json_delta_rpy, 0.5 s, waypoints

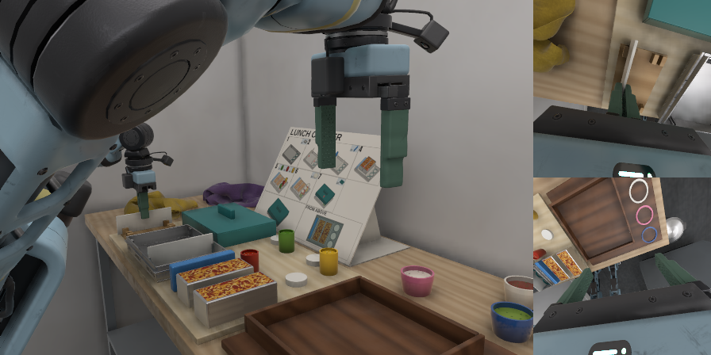R 481 -307 295, 0 0 -100, 0 -100 0, 110. L 340 469 62, 0 1 -100, 15 -99 -1, 3. Base. Camera 214 -699 380, 38 90 -20, 92 -39 -3

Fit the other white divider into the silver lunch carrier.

{"right": {"position": {"x": 0.1, "y": 0.0, "z": -0.1}}, "left": {"position": {"x": 3.7, "y": -18.3, "z": 33.7}, "rotation": {"roll": 0.2, "pitch": 0.5, "yaw": 0.1}, "grip": 0.00}, "base": {"forward": 0.4, "left": -0.5, "turn_left": 0.0}}
